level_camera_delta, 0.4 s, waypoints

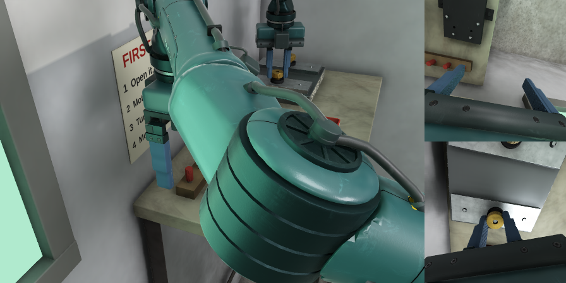R 152 403 959, 0 100 0, 100 0 -1, 28. L -46 318 473, 0 100 0, -41 0 -91, 110. Base. Camera 1317, -2 53 85, 100 3 0

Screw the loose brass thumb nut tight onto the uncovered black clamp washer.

R501500500500502500532 L500500500 B500500500
